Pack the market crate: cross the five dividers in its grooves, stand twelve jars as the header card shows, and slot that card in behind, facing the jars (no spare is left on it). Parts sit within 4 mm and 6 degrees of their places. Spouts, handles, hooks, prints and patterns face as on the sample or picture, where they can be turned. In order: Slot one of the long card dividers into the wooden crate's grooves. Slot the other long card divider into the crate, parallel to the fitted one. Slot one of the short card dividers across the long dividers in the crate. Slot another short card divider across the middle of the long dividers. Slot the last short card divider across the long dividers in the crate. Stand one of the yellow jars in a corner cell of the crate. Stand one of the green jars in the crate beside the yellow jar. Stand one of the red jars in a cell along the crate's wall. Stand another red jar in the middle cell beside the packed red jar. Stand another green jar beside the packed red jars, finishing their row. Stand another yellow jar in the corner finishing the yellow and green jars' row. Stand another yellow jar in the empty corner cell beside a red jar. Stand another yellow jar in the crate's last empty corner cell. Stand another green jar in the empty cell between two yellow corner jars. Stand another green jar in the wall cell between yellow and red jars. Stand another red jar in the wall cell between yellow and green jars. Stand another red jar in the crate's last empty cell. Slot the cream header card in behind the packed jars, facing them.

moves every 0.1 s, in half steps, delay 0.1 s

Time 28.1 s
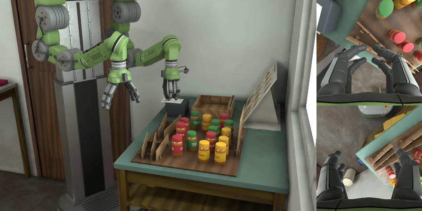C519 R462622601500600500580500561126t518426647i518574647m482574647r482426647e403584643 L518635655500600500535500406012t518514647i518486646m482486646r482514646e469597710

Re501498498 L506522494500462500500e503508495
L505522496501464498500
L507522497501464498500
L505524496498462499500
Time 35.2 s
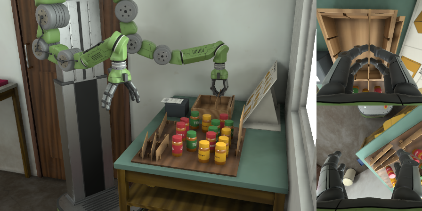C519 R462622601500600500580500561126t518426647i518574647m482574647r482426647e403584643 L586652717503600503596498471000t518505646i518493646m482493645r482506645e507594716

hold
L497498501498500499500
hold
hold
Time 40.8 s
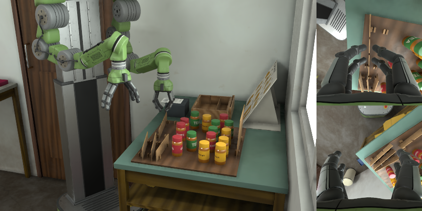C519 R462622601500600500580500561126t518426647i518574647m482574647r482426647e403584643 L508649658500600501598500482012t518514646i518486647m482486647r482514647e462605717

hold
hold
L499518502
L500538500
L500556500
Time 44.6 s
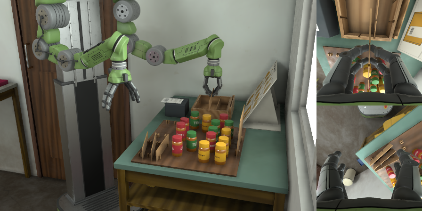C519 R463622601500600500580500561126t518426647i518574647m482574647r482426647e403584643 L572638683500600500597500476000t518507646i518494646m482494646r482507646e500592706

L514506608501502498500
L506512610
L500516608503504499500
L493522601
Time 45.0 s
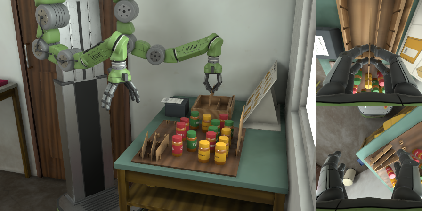C519 R462622601500600500580500561126t518426647i518574647m482574647r482426647e403584643 L574640703500600500597500475000t518507646i518494646m482494646r482507646e499593712

L489526592
L489524567501502498500
L490516544
L496506521
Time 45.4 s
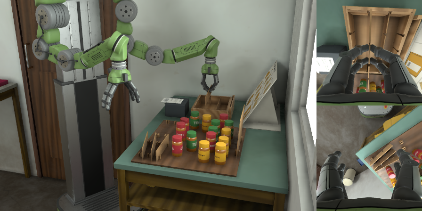C519 R462622601500600500580500560126t518426647i518574647m482574647r482426647e403584643 L573645720500600500596500473000t518507646i518494646m482494646r482507646e497595718

hold
hold
hold
L497498501
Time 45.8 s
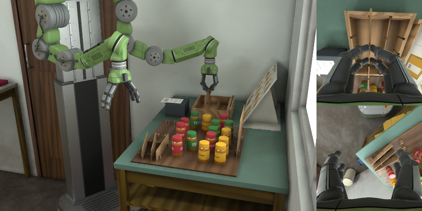C519 R462622601500600500580500560126t518426647i518574647m482574647r482426647e403584643 L573646721501600501596500473000t518507646i518494646m482494646r482507646e496596718

hold
L496504499503500499500
L496508499507500500500
L496514499507500500500
L497516498506500499500
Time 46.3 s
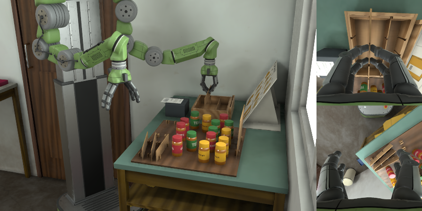C519 R462622601500600500580500561126t518426647i518574647m482574647r482426647e403584643 L572647721501600504596501473000t518507646i518494646m482494646r482507646e496596718

L494518494
L494516494
L497520498494500501500
L498524503489500502500
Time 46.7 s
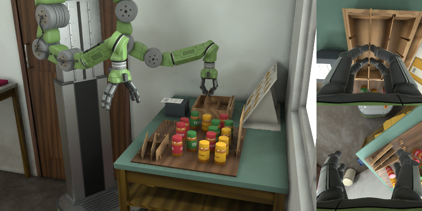C519 R462622601500600500580500561126t518426647i518574647m482574647r482426647e403584643 L572651720501600506596501473000t518507646i518494646m482494646r482506646e495598717

L498518503
hold
hold
hold
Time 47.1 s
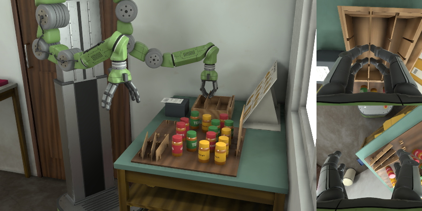C519 R462622601500600500580500561126t518426647i518574647m482574647r482426647e403584643 L572654721500600501596501473000t518507646i518494646m482494646r482506646e495599718

hold
hold
L499514502
L499530502
L499538502
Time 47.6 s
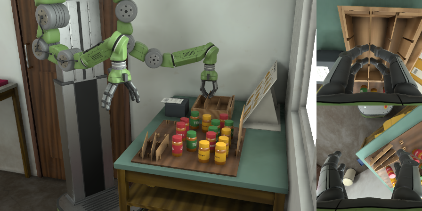C519 R462622601500600500580500560126t518426647i518574647m482574647r482426647e403584643 L572655721500600501596500473000t518507646i518494646m482494646r482506646e495600718

L499536502
L496528502
L496516502t500484491i500524486m500524486r500476486
Lt500494497i500509496m500509496r500491496
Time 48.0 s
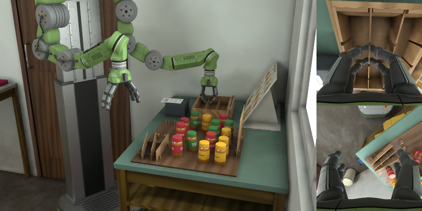C519 R462622601500600500580500561126t518426647i518574647m482574647r482426647e403584643 L572663721500600501596501473000t518507646i518494646m482494646r482506646e495602718

Lt500501500i500499500m500499500r500501500
Lt500501500i500499500m500499500r500501500
Lt500502500i500499500m500499500r500501500
Lt500502500i500498500m500498500r500502500
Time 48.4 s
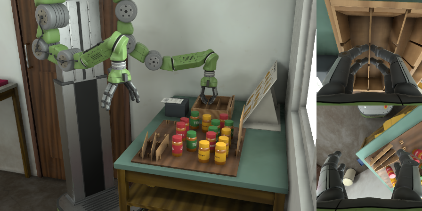C519 R462622601500600500580500560126t518426647i518574647m482574647r482426647e403584643 L572664721500600501596500473001t518509646i518492647m482492646r482508646e495602718

Lt500504500i500495500m500495500r500504500
Lt500504500i500494500m500494500r500505500
Lm500496500
R494498498 L497494501i500498500
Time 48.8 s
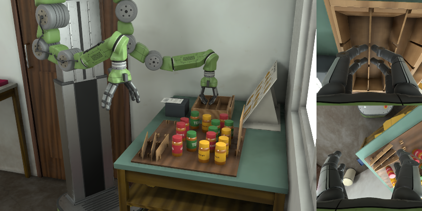C519 R462622601500600500580500561126t518426647i518574647m482574647r482426647e403584643 L572664721500600501596501473008t518512646i518488647m482488646r482512646e495602718

R487498491 L498480499
R475500483e494510494 L497464498
R457500467 L494446494
R440500453 L487436484
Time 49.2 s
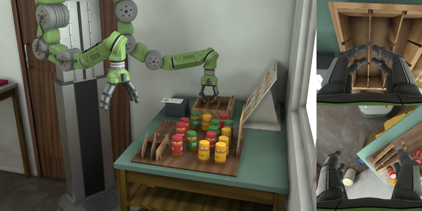C519 R460622599500600500580500561126t518426647i518574647m482574647r482426647e402584643 L572660721500600501596500473011t518514646i518486647m482486646r482514646e495601718

R428498442 L472436460
R421498438e482504488 L456450437500498500500
R420500437 L443466419500496500500
R421500438 L438478408499496502500
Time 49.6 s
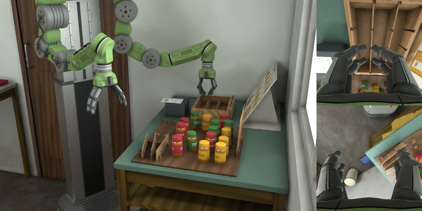C519 R447622588500600500580500561126t518426647i518574647m482574647r482426647e398585641 L568649714501600501596500473011t518514646i518486647m482486646r482514646e491599716

R426498441 L436488405499496502500
R436498448 L436494405499496502500
R454500465 L438498406499496502500
R470500480e497502493 L438500406499496502500e471498486
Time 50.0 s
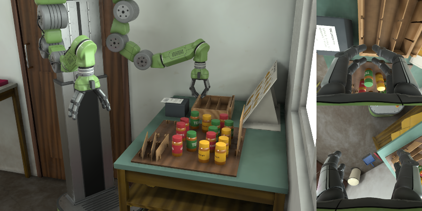C519 R432622575501600501580499561126t518426647i518574647m482574647r482426647e395584638 L555645694501600501597500476011t518514646i518486647m482486646r482514646e482600712

R485498490e501508491 L436500405499496502500
Re501504496 L436500405499496502500
L438500406499496502500
L438500406497496501500
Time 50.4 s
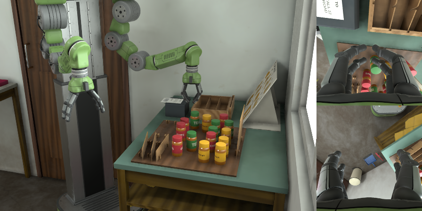C519 R429622572500600500580500560126t518426647i518574647m482574647r482426647e395585636 L543645674500600502598500479011t518514646i518486647m482486646r482514646e477601709

L437500407497496501500
L436500405497496501500
L436498405499496502500
L438500406499496502500
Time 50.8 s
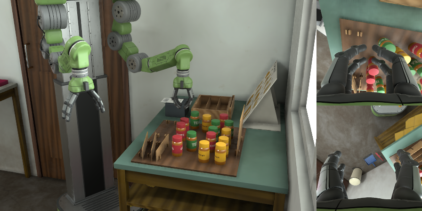C519 R429622572500600500580500561126t518426647i518574647m482574647r482426647e395585636 L528646651500600501598500482011t518514646i518486647m482486646r482514646e476602703

L438500406
L438500406497496501500
L438500406
L438502406497496501500
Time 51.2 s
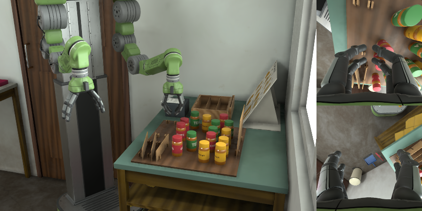C519 R429622572500600500580500561126t518426647i518574647m482574647r482426647e395585636 L517646634500600501599500485011t518514646i518486647m482486646r482514646e476603696

L438504406
L440506407497496501500
L443508409498496499500
L447510417498496499500
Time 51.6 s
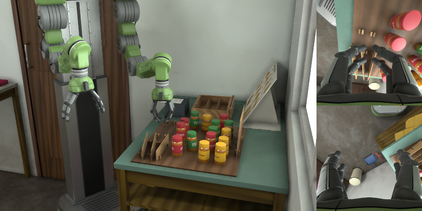C519 R429622572500600500580500561126t518426647i518574647m482574647r482426647e394585636 L503647612500600501599500488011t518514646i518486647m482486646r482514646e476601680

L460510437497496501500
L475506462497496501500
R499498504 L488502485
hold
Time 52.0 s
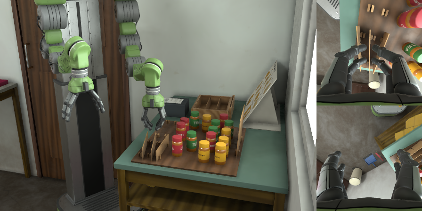C519 R428622572500600500580500561126t518426647i518574647m482574647r482426647e394585636 L496649600501600501599499490011t518514646i518486647m482486646r482514646e475600673

hold
hold
hold
hold
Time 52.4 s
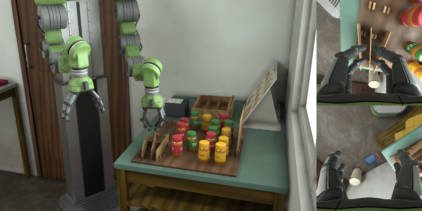C519 R428622572500600500580500560126t518426647i518574647m482574647r482426647e394585636 L496649600501600500600499490011t518514646i518486647m482486646r482514646e475600673

L503498502
L503498502
hold
hold
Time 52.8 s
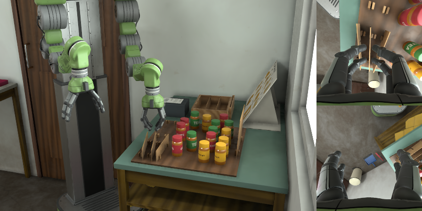C519 R428622572500600500580500560126t518426647i518574647m482574647r482426647e394585636 L496649599501600500600499490011t518514646i518486647m482486646r482514646e475600673

L502518501
L502538501
L502556501
L503558499t500498500i500503500m500502500r500498500
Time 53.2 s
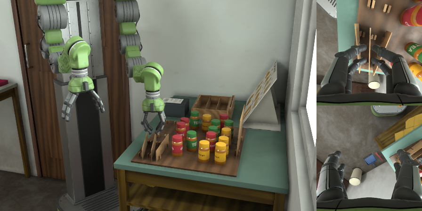C519 R428622572500600500580500561126t518426647i518574647m482574647r482426647e394585636 L496654599501600500600500490011t518514646i518486647m482486646r482514646e475601673

L502548501t500496500i500505500m500505500r500496500
L501528503i500505500r500496500
L501512503t500496500i500505500m500505500r500496500
L499504502t500496500i500505500m500505500r500495500
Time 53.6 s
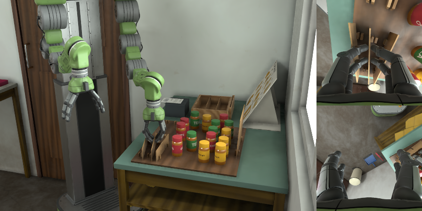C519 R429622572500600500580500561126t518426647i518574647m482574647r482426647e394585636 L497663599501600500600500490002t518510646i518491647m482491647r482510646e475603673

Lt500496500i500505500m500505500
Lt500501500i500500499m500501500r500498500
Lt500492496i500513493m500512493r500488494
Lt500483491i500525486m500524486r500476487
Lt500477487i500532479m500532479r500468479
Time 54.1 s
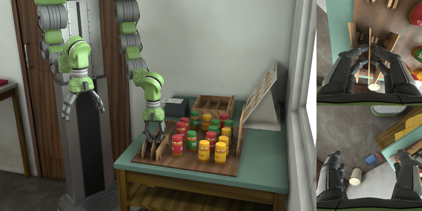C519 R428622572500600500580500561126t518426647i518574647m482574647r482426647e394585636 L497664599501600500600499490000t518508646i518493646m482493647r482508647e475603673

Li500531480r500469480
Lm500530481
hold
L499498504
hold
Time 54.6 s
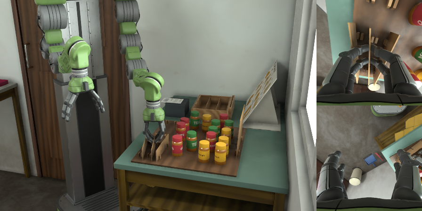C519 R428622572500600500580500560126t518426647i518574647m482574647r482426647e394585636 L497664599501600500600499490000t518507646i518494646m482494646r482507646e475603673

hold
hold
L499482502
L499464502
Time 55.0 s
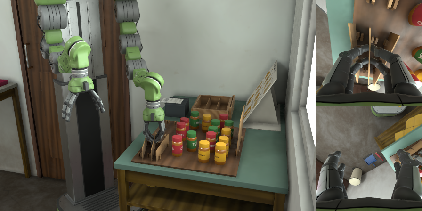C519 R429622572500600500580500560126t518426647i518574647m482574647r482426647e394585636 L497664599501600500600500490000t518507646i518494646m482494646r482507646e475604673

L501440503
L505424511
L518418527502490501500
L533424548502478501500
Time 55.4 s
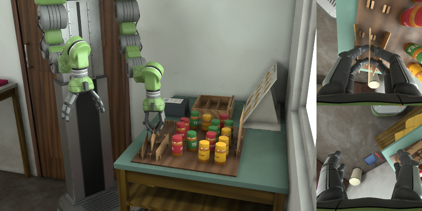C519 R428622572500600500580500561126t518426647i518574647m482574647r482426647e394585636 L497651600501600500600499491000t518507646i518494646m482494646r482507646e475601673

L548442568502470501500
L557458581500468500500
L561474589502466501500
L563482593502466501500
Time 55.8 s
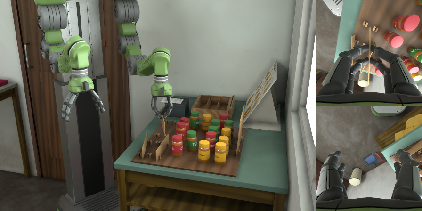C519 R429622572500600500580500561126t518426647i518574647m482574647r482426647e394585636 L507640614500600499599500511000t518507646i518494646m482494646r482507646e477600681

L565490594503468499500
L565496594503468499500
L565500594503466499500
L565500594503466499500
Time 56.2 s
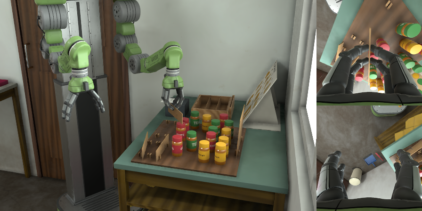C519 R429622572500600500580500560126t518426647i518574647m482574647r482426647e394585636 L520638633500600500594500534000t518507646i518494646m482494646r482507646e478600692

L565500594503468499500
L565500594501468498500
L563500593501466498500
L563500593503466499500
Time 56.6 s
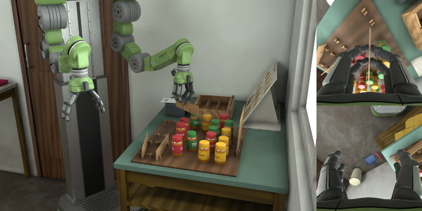C519 R429622572500600500580500561126t518426647i518574647m482574647r482426647e394585636 L535638655500600500582500558000t518507646i518494646m482494646r482507646e480601702

L564500591503468499500
L563504590502468501500
L563506590501468498500
L562508592501468498500
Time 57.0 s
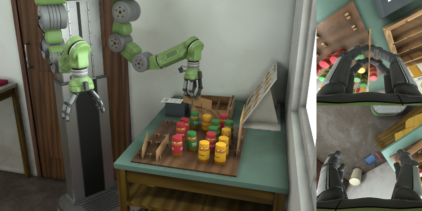C519 R429622572500600500580500561126t518426647i518574647m482574647r482426647e394585636 L548639673499600500566500575000t518507646i518494646m482494646r482507646e484602706

L562512592501468498500
L561516589501468498500i500530481
L559522585501468498500
L553526576503468499500
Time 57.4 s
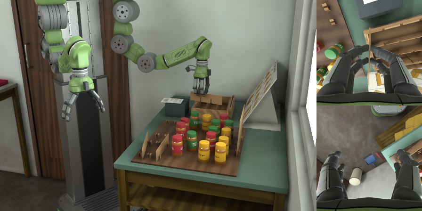C519 R429622572500600500580500561126t518426647i518574647m482574647r482426647e394585636 L560642692499600500547500588000t518507646i518494646m482494646r482507646e490603710

L539522557503468499500
L523516537501470498500
L508508517501480498500
hold
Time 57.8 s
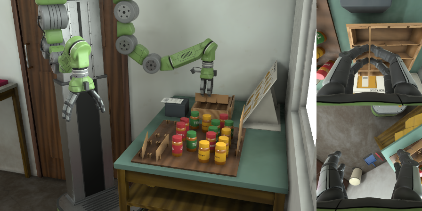C519 R429622572500600500580500561126t518426647i518574647m482574647r482426647e394585636 L566646701499600501530500596000t518507646i518494646m482494646r482507646e494605712

hold
hold
hold
hold
L498498499
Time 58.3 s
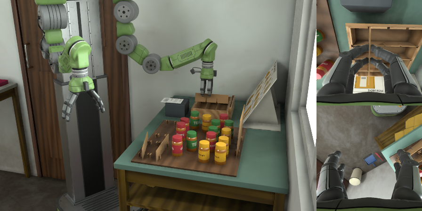C519 R429622572500600500580500561126t518426647i518574647m482574647r482426647e394585636 L566646700499600501528499596000t518507646i518494646m482494646r482507646e494605712

Le487460501
hold
Le487462501
Le487462501
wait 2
L497504501499500504500
L498508499502500508500
L500514500502500508500
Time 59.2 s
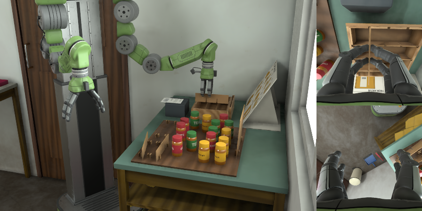C519 R429622572500600500580500561126t518426647i518574647m482574647r482426647e394585636 L566647700498600501528500596000t518507646i518494646m482494646r482507646e494605712

L500518500501500506500
L503518499
L506516499
L500520500497500493500
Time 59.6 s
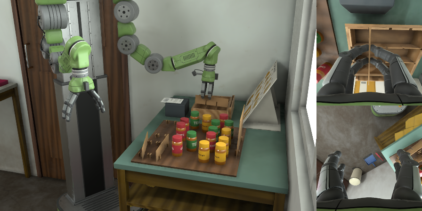C519 R429622572500600500580500561126t518426647i518574647m482574647r482426647e394585636 L567650700493600502528500596000t518507646i518494646m482494646r482507646e497605711

L493524503496500488500
L492520502497500491500
hold
hold
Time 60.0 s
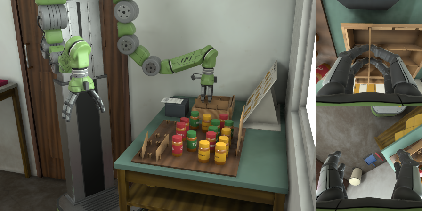C519 R429622572500600500580500561126t518426647i518574647m482574647r482426647e394585636 L567655700499600500528500596000t519507646i518494646m482494646r482507646e493609712

L497498501
L497500501
L496514502
L496528502
L496538502
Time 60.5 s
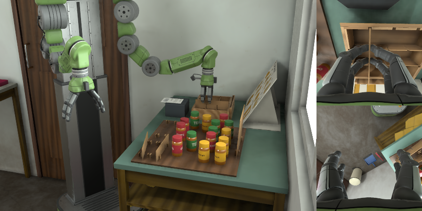C519 R429622572500600500580500561126t518426647i518574647m482574647r482426647e394585636 L567657700499600500528500596000t519507646i518494646m482494646r482507646e492610712

L497538501
L497530501
L497518501t500483491i500523488m500523487r500476486
Lt500494497i500508496m500508496r500491496
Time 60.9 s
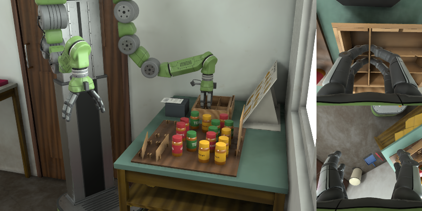C519 R429622572500600500580500560126t518426647i518574647m482574647r482426647e394585636 L566664700499600500528500596000t519507646i518494646m482494646r482507646e492611712

Lt500501500i500499500m500499500r500501500
L497502501t500501500i500499500m500499500r500501500
Lt500502500i500499500m500499500r500502500
Lt500502500i500498500m500498500r500502500
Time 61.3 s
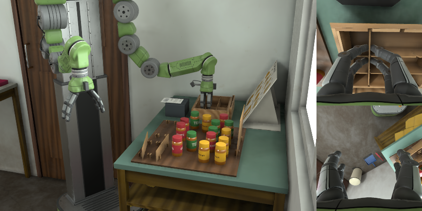C519 R429622572500600500580500561126t518426647i518574647m482574647r482426647e394585636 L566664700499600500528500596000t519508646i518492646m482492646r482509646e492611712

Lt500504500i500497500m500497500r500503500
Li500497500m500497500r500503500
L499496502i500497500m500496500
L497482501i500497500r500502500
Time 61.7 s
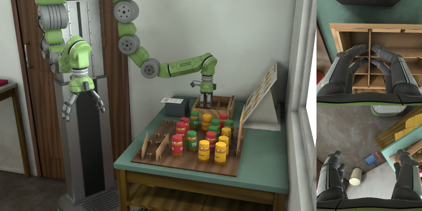C519 R429622572500600500580500561126t518426647i518574647m482574647r482426647e394585636 L566664700499600500528500596007t519512646i518489646m482489646r482512646e491612712

L497468501t500501500
L496448499
L491436492m500499501
L476436472500512500500t500501501r500501501
